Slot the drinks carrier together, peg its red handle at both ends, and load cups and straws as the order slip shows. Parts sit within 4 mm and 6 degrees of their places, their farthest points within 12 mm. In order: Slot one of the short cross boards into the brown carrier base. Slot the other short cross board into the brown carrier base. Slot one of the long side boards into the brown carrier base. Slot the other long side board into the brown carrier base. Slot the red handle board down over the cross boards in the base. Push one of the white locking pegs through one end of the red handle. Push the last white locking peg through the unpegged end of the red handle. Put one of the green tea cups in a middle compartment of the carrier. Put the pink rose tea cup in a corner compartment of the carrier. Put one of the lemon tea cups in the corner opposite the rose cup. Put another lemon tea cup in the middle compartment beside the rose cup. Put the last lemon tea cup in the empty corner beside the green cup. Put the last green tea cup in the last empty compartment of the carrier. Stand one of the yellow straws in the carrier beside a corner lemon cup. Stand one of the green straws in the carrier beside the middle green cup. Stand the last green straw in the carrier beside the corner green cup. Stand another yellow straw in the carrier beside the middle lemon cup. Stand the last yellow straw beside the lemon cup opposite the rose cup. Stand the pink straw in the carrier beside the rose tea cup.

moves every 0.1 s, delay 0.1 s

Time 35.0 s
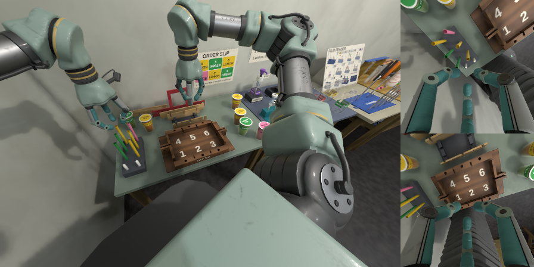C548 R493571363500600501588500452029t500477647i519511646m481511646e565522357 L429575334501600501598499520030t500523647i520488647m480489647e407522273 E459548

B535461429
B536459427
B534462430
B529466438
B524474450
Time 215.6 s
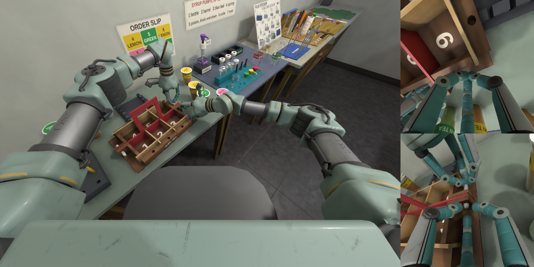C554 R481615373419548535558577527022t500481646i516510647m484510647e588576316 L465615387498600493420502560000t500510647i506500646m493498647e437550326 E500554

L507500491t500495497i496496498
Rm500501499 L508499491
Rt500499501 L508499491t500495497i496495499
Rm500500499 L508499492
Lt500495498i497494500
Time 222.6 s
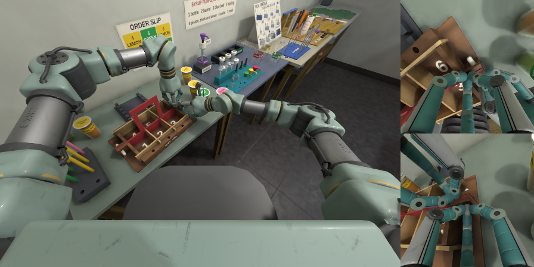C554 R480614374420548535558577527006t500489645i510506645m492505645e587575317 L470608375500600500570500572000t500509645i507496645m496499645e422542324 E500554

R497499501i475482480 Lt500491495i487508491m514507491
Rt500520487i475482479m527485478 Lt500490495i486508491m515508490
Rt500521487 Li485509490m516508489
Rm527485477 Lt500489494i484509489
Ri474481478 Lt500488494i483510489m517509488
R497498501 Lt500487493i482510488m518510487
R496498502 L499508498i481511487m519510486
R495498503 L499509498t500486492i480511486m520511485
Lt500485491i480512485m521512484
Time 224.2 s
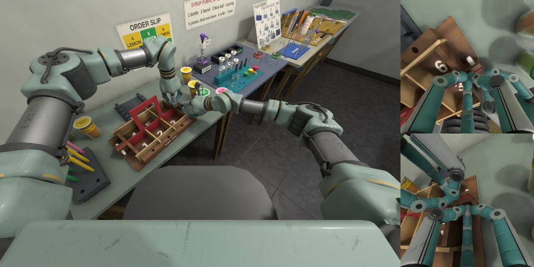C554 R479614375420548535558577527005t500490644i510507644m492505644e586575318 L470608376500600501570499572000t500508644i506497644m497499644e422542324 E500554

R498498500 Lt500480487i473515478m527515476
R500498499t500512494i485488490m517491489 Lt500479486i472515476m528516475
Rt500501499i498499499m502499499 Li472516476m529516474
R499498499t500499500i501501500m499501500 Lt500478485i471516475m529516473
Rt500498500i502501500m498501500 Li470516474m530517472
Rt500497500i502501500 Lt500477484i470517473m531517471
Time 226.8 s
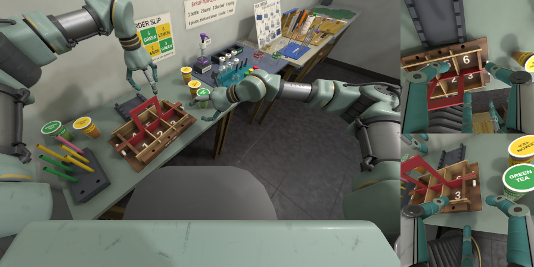C554 R504595355429565527571564531078t500453646i541524647m460523646e608554310 L447581373507600503534495594078t500547647i540477647m459477647e404528314 E500554

R552483452496492482500 L455484497500477496500
R554483455496491482500 L457484496500478497500
R555483457497491482500 L460484497501479497500
R558482460497491481500 L466486497501482498500
R560482463496492481500 L475490497501487498500
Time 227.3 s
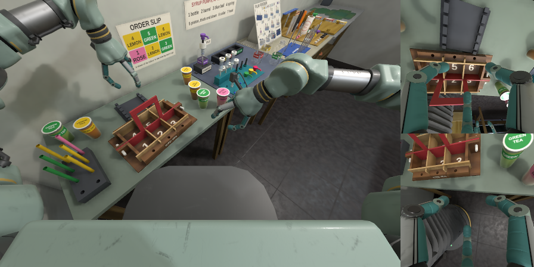C554 R526589335446582517581546537078t500453646i541524647m460523646e622539298 L429575373511599506502493600078t500547647i540477647m459477647e393527306 E500554

R562482467496492481500 L484494498500492499500
R563483470496492482500e522477464
R564483473496492482500 L498498499
R566482476496492482500
R566482477496492481500
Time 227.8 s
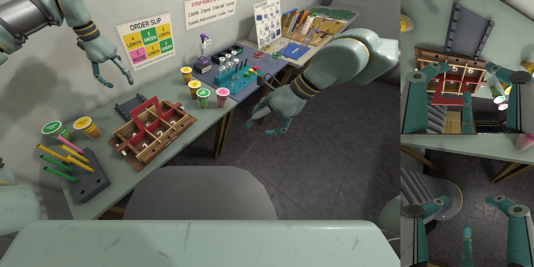C554 R556582321470595507586524546078t500453646i541524647m459523646e634528280 L423573372511599508492493599078t500547647i540477647m459477647e389526303 E500554

R567483479497492481500
R565483480497492482500
R562484481497492483500
R553486483497494485500
R540490487497495489500
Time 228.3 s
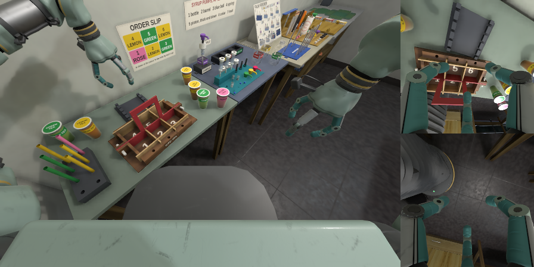C554 R583576313493600502584505555078t500453646i541524647m459523646e639526266 L423573372511599508492493599078t500547647i540477647m459477647e389526304 E500554

R526493492498497492500
hold
hold
hold
hold
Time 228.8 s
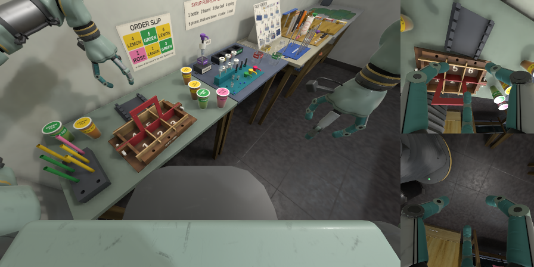C554 R590574311500600500582500557078t500453646i541524647m460523646e640526263 L423573372511599508492493599078t500547647i540477647m459477647e389526304 E500554

hold
hold
R500499500 L499498499
hold
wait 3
B501498505
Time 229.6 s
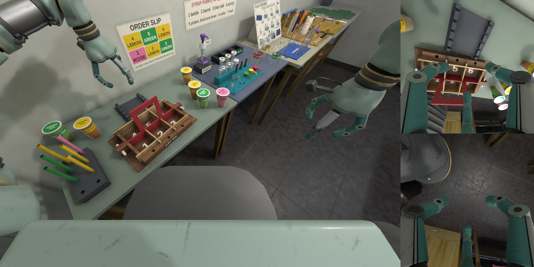C554 R590574312500600500582500557078t500453646i541524647m460523646e640526263 L423573372511599508492493599078t500547647i540477647m459477647e389526304 E500554

B504494515
B508490528
B511485540
B514481551
B517477561
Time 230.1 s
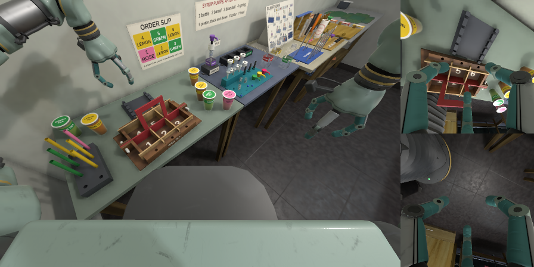C554 R590574312500600500582500557078t500453646i541524647m460523646e640526261 L423573373511599508492493599078t500547647i540477647m459477647e390526306 E500554

L501498499 B520475569
B522473576
B524471582
B525469585
B525469586
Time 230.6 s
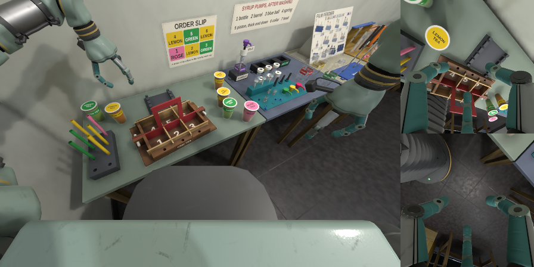C554 R590574312500600500582500557078t500453646i541524647m460523646e640526259 L423573373511599508492493599078t500547647i540477647m459477647e390526306 E500554

B525470585
B524471582
B522472577
B520474571
B518477563
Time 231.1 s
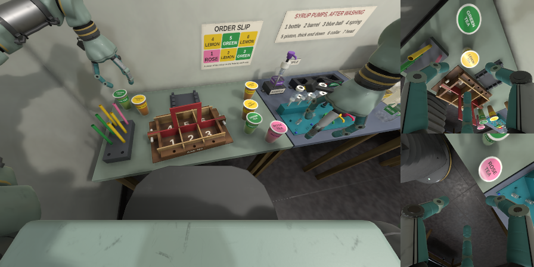C554 R590575311500600500582500557078t500453646i541524647m460523646e640526259 L423573373511599508492493599078t500547647i540477647m459477647e390526305 E500554

B515481554
B512485543
B509489531
B505493518
hold
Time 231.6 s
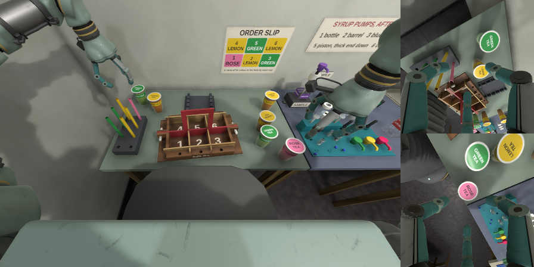C554 R590575311500600500582500557078t500453646i541524647m460523646e640526263 L423573372511599508492493599078t500547647i540477647m459477647e389526303 E500554

hold
hold
hold
hold
hold
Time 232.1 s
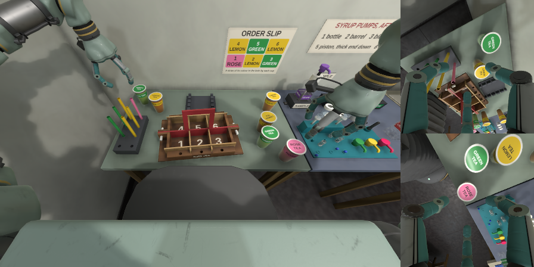C554 R590574312500600500582500557078t500453646i541524647m460523646e640526264 L423573373511599508492493599078t500547647i540477647m459477647e390526304 E500554

hold
hold
hold
hold
R500504499 L500503503500500501500
R499510499 L500507508500500503500
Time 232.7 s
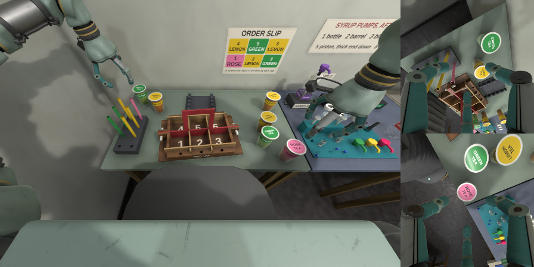C554 R590574312500600500582500557078t500453646i541524647m460523646e640526263 L423573373511599508492493599078t500547647i540477647m459477647e390526304 E500554

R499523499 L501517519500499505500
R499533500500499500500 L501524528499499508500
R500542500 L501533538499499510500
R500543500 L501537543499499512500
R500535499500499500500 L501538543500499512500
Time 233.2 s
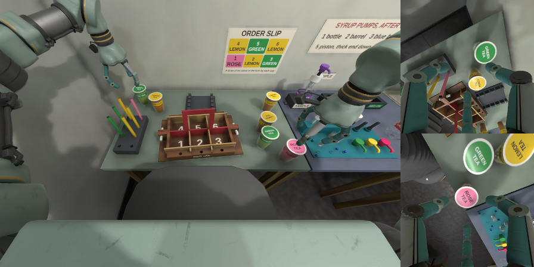C554 R589586312500600500582500557078t500453646i541524647m460523646e641530264 L423582383502600506492494599078t500547647i540477647m459477647e398528311 E500554

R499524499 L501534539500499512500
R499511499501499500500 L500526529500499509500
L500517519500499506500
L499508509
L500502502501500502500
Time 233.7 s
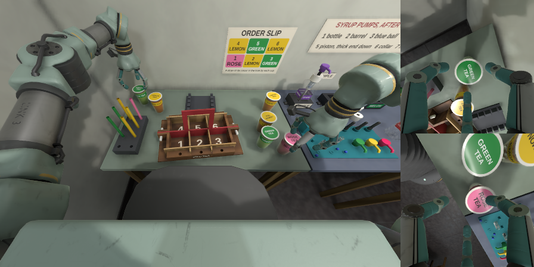C554 R589595312500600500581500558078t500453646i541524647m460523646e641534264 L423595397488599505491494599078t500547647i540477647m459477647e424537324 E500554

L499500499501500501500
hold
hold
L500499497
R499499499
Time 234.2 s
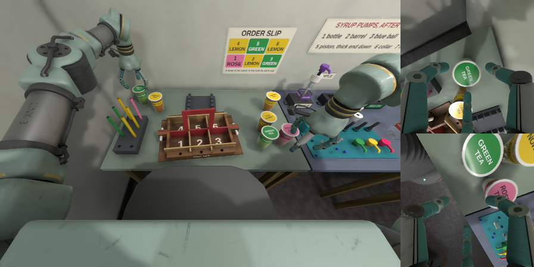C554 R589595312500600500581500558078t500453646i541524647m460523646e642534264 L423595398487599506491493599078t500547647i540477647m459477647e425537324 E500554

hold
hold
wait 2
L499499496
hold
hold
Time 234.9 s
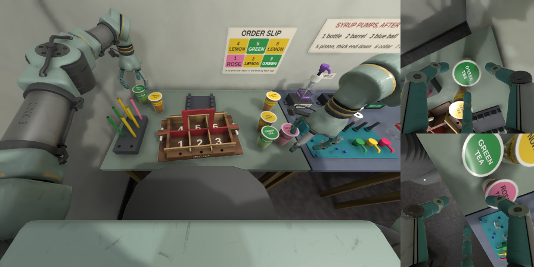C554 R589595312500600500581500558078t500453646i541524647m460523646e641534264 L423595398487599506491493599078t500547647i540477647m459477647e424537324 E500554

hold
hold
R500497503500498500500 L500504497
R500494509500496500500 L501509497
R501489519500492500500 L501518497
R502485528500489500500 L501523498t500496500i496502500m504502500
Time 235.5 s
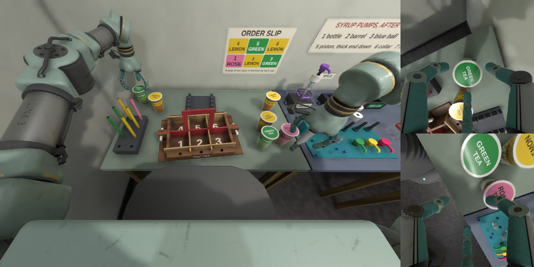C554 R589594314500600500580500560078t500453646i541524647m459523646e641534265 L423597398487599506491493599078t500547647i540477647m459477647e423538324 E500554

R503483536500486500500 L500522498t500488500i490506500m511506500
R503485539500484500500 L500517498t500488500i490506500
R502496534501486500500 L499509498t500489500i490506500m510506500
R502508525501489500500 Lt500498499i496502499m503502499
R501515514e494502513 Lt500495498i492505497m507504498
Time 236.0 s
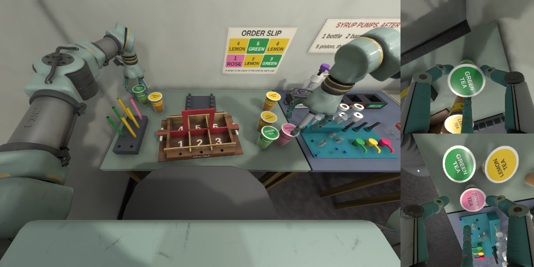C554 R591590328500600500566500575078t500453646i541524647m460523646e637529273 L424604398487599506491493599056t500536647i532482647m469482647e423542323 E500554

R501515506e496501508 Lt500490496i486508494m513507495
R500509501e497502506 Li487507495
Re498502504 Lm512506496
hold
R499499499 L500498497
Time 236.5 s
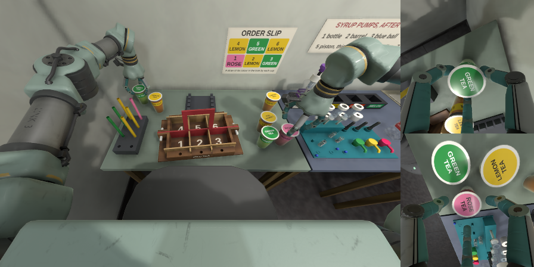C554 R591595331500600500564500577078t500453646i541524647m460523646e636530276 L423605398487599506491493599053t500534645i531483646m470483646e423543324 E500554

L500492497
L500484497
L500467497500499500500
L502451496500498500500
L507438493501494500500
L513434489501490500500
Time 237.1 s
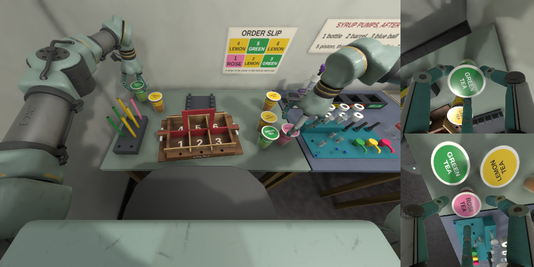C554 R591595331500600500564500577078t500453646i541524647m460523646e636530275 L424597397487599505490494599053t500534645i530483646m470483646e423538323 E500554

L520442484500484500500
L526455480500480500500
L530473478499477500500
L530486478500476500500
L530494478500475500500
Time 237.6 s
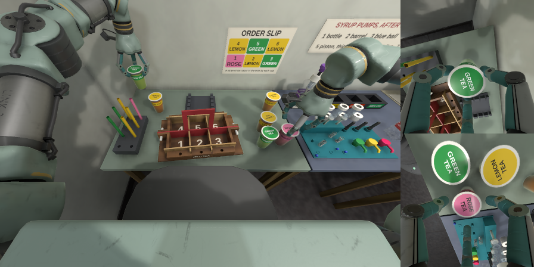C554 R591595331500600500564500577078t500453646i541524647m460523646e636530276 L432575392486599503469493595053t500534645i530483646m470483646e424524321 E500554

L530498478500475500500
L530499478500475500500
L530499479500475499500
L530499479500475499500
L530499479500475499500
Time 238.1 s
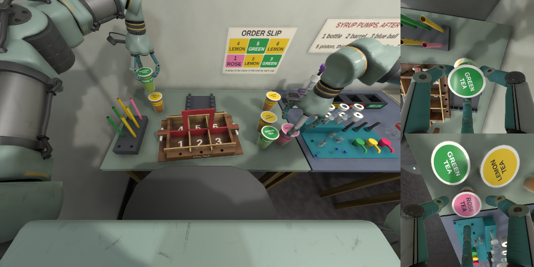C554 R591595331500600500564500577078t500453646i541524647m460523646e636530276 L445575384486599498437492577053t500534645i530483646m470483646e423522320 E500554

L530499479500476500500
L530499479500476500500
L530499479500476500500
L530500479500475499500e508510505
L530500479499475499500
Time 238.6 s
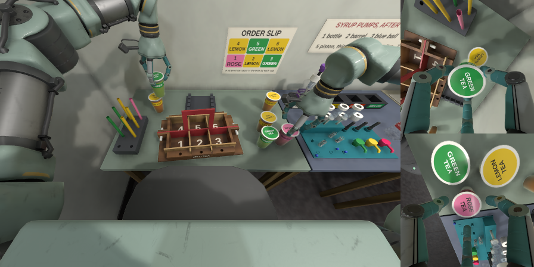C554 R591595331500600500564500577078t500453646i541524647m460523646e636530276 L458575375487599494414492551053t500534645i530483646m470483646e425522321 E500554

L530500479499475499500t500492498m513505496
L530499479500475500500
L530499479500475500500
L529498478500475500500
L529498479500476500500
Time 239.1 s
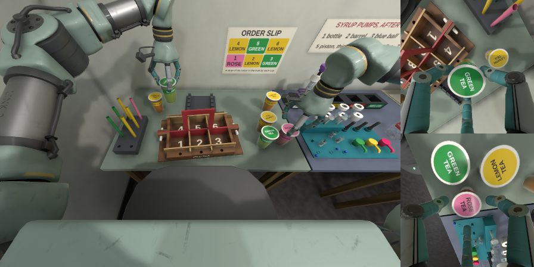C554 R591595331500600500564500577078t500453646i541524647m460523646e636530276 L471576367491599490402493517053t500534645i531483646m470483646e427526322 E500554

L529499479500476500500
L530499479500476500500
L530499479500475499500
L529499479500475499500
L529502479500475499500
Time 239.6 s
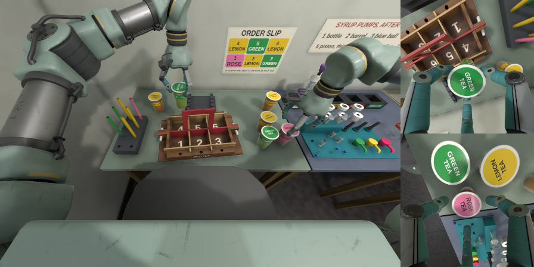C554 R591595331500600500564500577078t500453646i541524647m460523646e636530276 L484576359495599487402493482053t500534645i531483646m470483646e431530324 E500554

L529507479500476500500
L527521480500477500500
L524536482499480500500
L517548487499485499500
L510552492500491499500
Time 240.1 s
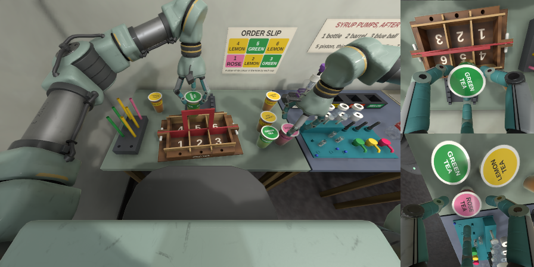C554 R591595331500600500564500577078t500453646i541524647m460523646e635530276 L497584350500599486415493448053t500534645i531483646m470483646e436544326 E500554

L504543496
L501530498500498500500
L499515499
hold
hold
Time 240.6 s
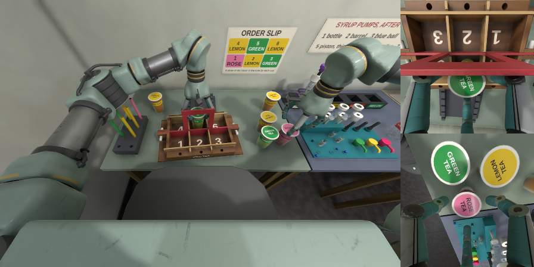C554 R591595331500600500564500577078t500453646i541524647m460523646e636530276 L499600349501599486419493442053t500534645i531483646m470483646e436554326 E500554

hold
Li487506496m512507496
hold
hold
L499497499
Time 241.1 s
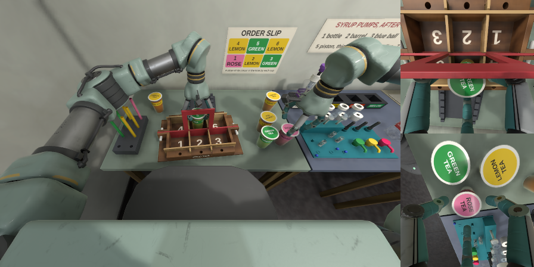C554 R591595331500600500564500577078t500453646i541524647m459523646e635530276 L499600349501599486419493442053t500534645i530482646m470483646e436554326 E500554

L499497500
hold
L499497500
hold
L499497499501500500500
hold
R499500499 L499500499
R499505499500499499500 L499503498501500498500
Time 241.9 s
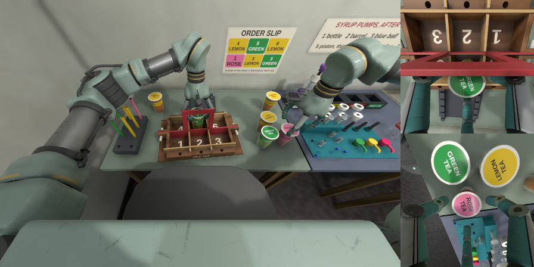C554 R591595331500600500564500577078t500453646i541524647m460523646e635530276 L499600349501599486419493442053t500534645i530482646m470483646e436554326 E500554

R498512499 L499506498t500495499i490505497m510504497
R498520498 L499507498501500498500t500496500i492504498m509503498
R499522498500500500500t500508500i493496500m507496500 L499506498t500498500i496502499m504502499
R499519498t500512500i490494500m510494500 Lt500499500i499500500m500501500
R500512499t500512500i489494500m510494500 Lt500501499i501499500m499500500
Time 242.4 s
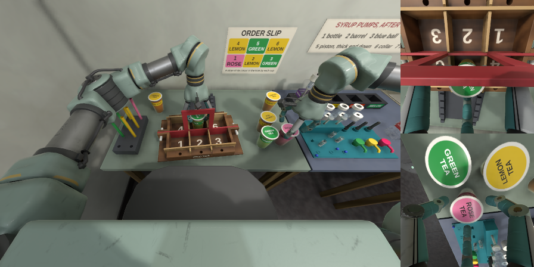C554 R591601331501600500563500577076t500454646i540523647m460523646e635532277 L499602349503599487418495442055t500535646i531482646m469483646e435557326 E500554

Rt500504500i496498500m503498500 L499499499t500502500i502499500m498499500
Rt500504499i494497499m505497499 Lt500503500i503498500m497498500
Rt500508498i490495497m510494497 Lt500508500i507496500m492495500
Rt500512497i485491495m515491495 Lt500508500
hold
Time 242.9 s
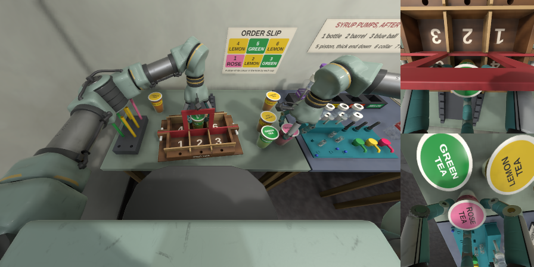C554 R591604331500600500563500577054t500465646i530518646m470517646e636534277 L499603349503599487418495442066t500541646i536479646m464480646e435557326 E500554

R499498499t500511497 Lt500503500
Lt500502501
R499495499 L499495499
R499488499 L499490499e504498501
R498476499 L499481499
R497460499 L499472499
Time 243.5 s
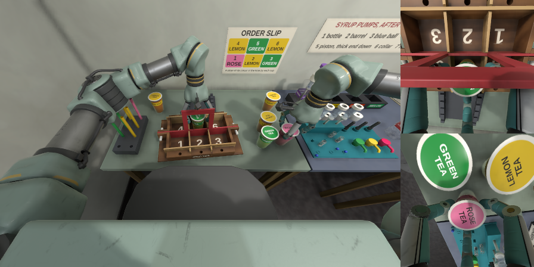C554 R591604331500600500563500577053t500465646i530517646m470517646e635533277 L499602349503599487418495442075t500546647i539477646m460478646e435556326 E500554

R494445498 L497464500t500501500i502499501m499499501
R491435497 L492459502
R485431496 L482463509
R478431494e485463506 L467473519
R469435492 L455486527
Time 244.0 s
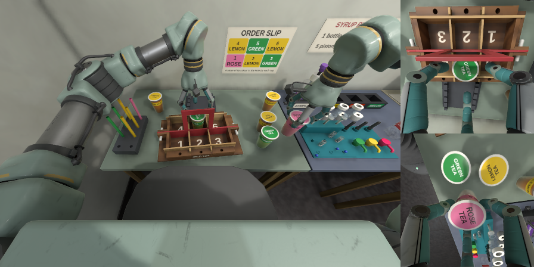C554 R588583330500600500563500577053t500465646i530517646m470517646e634525276 L497588350503599487418495442078t500547647i541476647m459477647e434547326 E500554

R460441490 L447494532
R451449488 L444498533499500501500
R444457486 L443500534
R439467484 L443500534
R435477483 L444500534
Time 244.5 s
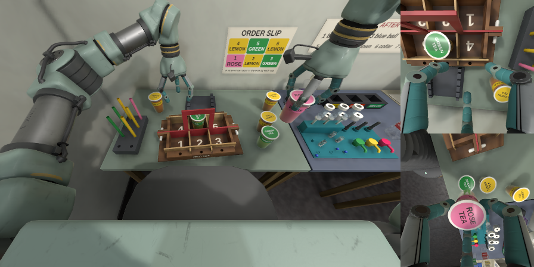C554 R572560327500600500563500577053t500465646i530517646m470517646e625510281 L477585363502599486418494442078t500547647i541476647m459477647e425540324 E500554

R432485483 L444501533
R431492483 L444502533500500501500
R431496483 L449507530
R431500484 L460517523
R431501486e446490533 L473523515
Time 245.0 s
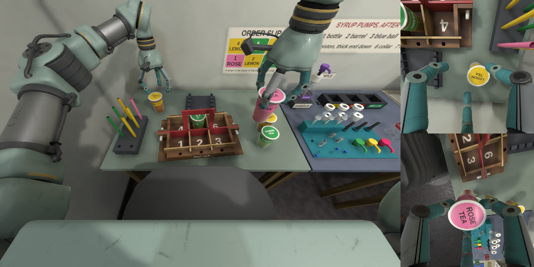C554 R542554319501600500563499577053t500465646i530517646m470517646e605501297 L452587379502599485419493442078t500547647i541476647m459477647e423537323 E500554

R430502488e441492532 L486523507
R430502493e438493529 L494516502
R429502497e435497527 L499508499
R431503504e434499523
R432504511
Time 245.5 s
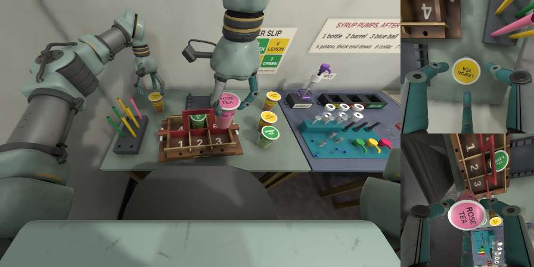C554 R516555316501600500563500577053t500465646i530517646m470517646e585498307 L447595382502599486419493442078t500547647i541476647m459477647e423541323 E500554

R436511517
R442522519
R452537517i488491496
R463550514
R474559510
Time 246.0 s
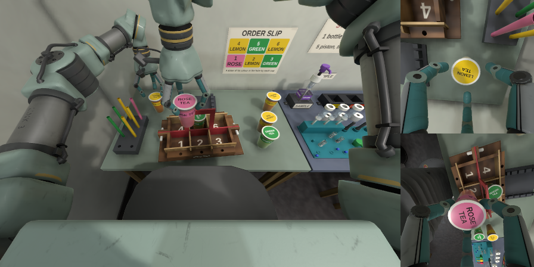C554 R489562322501600499563500577053t500465646i530517646m470517646e559501314 L447595382502599486419493442078t500547647i541476647m459477647e423541323 E500554

R483564506
R490564503
R495560501m512491496
R498550500
R500536499
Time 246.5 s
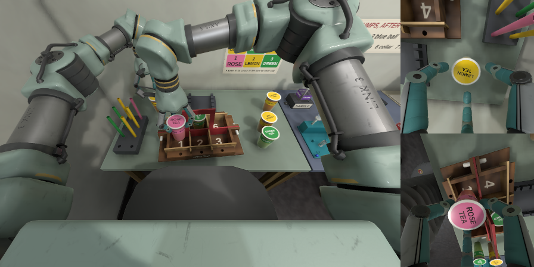C554 R481591326501600500563500577053t500465646i530517646m471517646e550521322 L447595382502599486419493442078t500547647i541476647m459477647e423541323 E500554

R501522499
hold
hold
hold
hold
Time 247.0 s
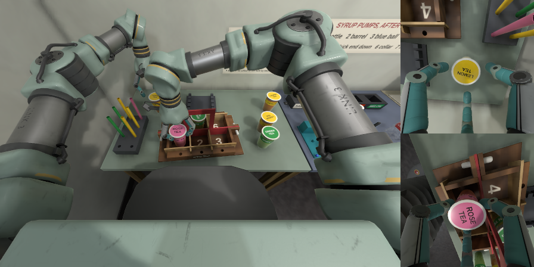C554 R481600326500600500563500577053t500465646i530517646m471517646e549525324 L447595382502599486419493442078t500547647i541476647m459477647e423541323 E500554

hold
hold
R502497499 L503499497
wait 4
R501502498501500500500 L501503497
R501505497t500510497i488493496m510491496 L502508497501500501500
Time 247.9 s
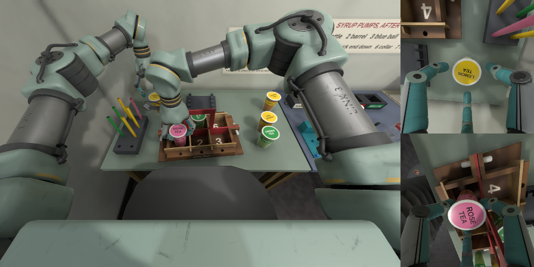C554 R481600326500600500563500577053t500465646i530517646m471517646e549525324 L447595382502599486419493442078t500547647i541476647m459477647e423541323 E500554

R501508497t500509498i490494497m508492497 L502517497
R501507498t500506498i493496498m506494498 L501522498t500496500i496502500m504502500
Rt500502499i498498499m502498499 L501521498t500488500i490506500m511506500
R501501499t500499500i501500500m500501500 L501516498t500488500i490506500
Rt500498500i502501500m499502500 L501508498t500489500i489506500m510506500
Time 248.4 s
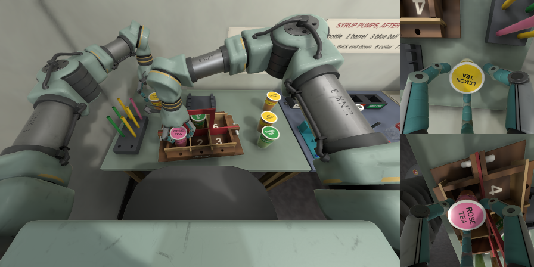C554 R481603326500600501563499577054t500464646i530517646m469517646e549527324 L448603382501599486419493442066t500540647i536479647m465480647e422546323 E500554

Rt500497500i503501500m498502500 Lt500498499i496503498m504502498
Rt500496500i504502500m497502500 Lt500495498i492505497m508505497
Rt500492500i508504500m492505500 Lt500490496i487508494m513507494
Ri507504500 Li487507496m512507496
Rt500495500 Lt500488497i484508495m515508496
